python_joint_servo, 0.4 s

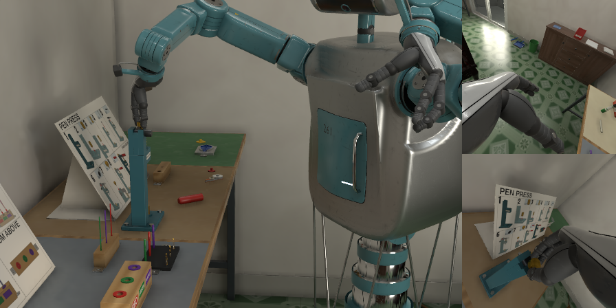R joints -48 147 54 91 95 -105 143, 522 -315 284, 0 0 -100, -14 -99 0, 16, tips 14 30 124, 24 61 125, 6 61 125. L joints 49 100 9 143 -93 116 -12, 347 428 442, 78 -1 -62, 25 -91 33, 96, tips 15 12 123, 21 -106 124, 4 -106 125. Torso joints 262. Base. Camera 1010 1256 628, -41 -88 -25, -91 42 0
right.servo_j([-0.844, 2.565, 0.951, 1.582, 1.665, -1.836, 2.504])
right.gripper.move(0.016)
right.move_thumb(0.014, 0.030, 0.124)
right.move_index(0.024, 0.061, 0.125)
right.move_middle(0.006, 0.061, 0.125)
left.servo_j([0.858, 1.752, 0.156, 2.504, -1.627, 2.022, -0.203])
left.gripper.move(0.096)
left.move_thumb(0.015, 0.012, 0.123)
left.move_index(0.021, -0.106, 0.124)
left.move_middle(0.004, -0.106, 0.125)
torso.move(0.262)
base.move(0.000, 0.000, 0.000)

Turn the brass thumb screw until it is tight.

right.servo_j([-0.830, 2.541, 0.950, 1.622, 1.634, -1.807, 2.446])
right.gripper.move(0.017)
right.move_thumb(0.013, 0.029, 0.124)
right.move_index(0.024, 0.063, 0.125)
right.move_middle(0.006, 0.062, 0.125)
left.servo_j([0.856, 1.753, 0.156, 2.504, -1.627, 2.021, -0.203])
